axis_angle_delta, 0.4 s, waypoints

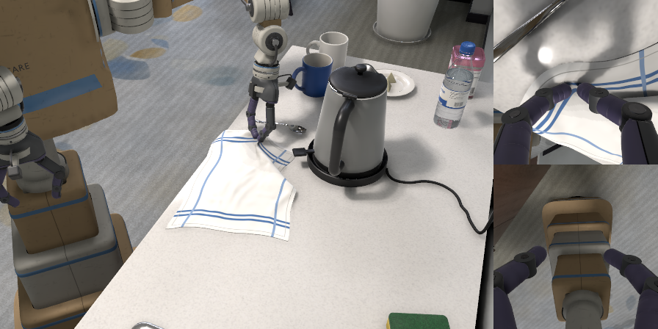R 282 8 1007, -1 0 -100, -9 -100 0, 59, tips 0 -38 146, 0 37 147. L 172 512 927, 18 -19 -97, 97 22 14, 5, tips 0 9 146, 0 -12 146. Camera 1088 138 1690, -71 26 -65, 36 93 -2

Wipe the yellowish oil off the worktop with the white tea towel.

right position: 0.1 0.3 0.0; rotation: -0.98 0.20 -0.07 0.1; gripper: 5.9; thumb: 0.0 0.0 0.0; index: 0.0 0.0 0.0
left position: -1.1 -0.1 -0.7; rotation: 0.68 0.64 0.35 0.3; gripper: 0.0; thumb: 0.0 -0.9 -0.4; index: 0.0 1.5 -0.5
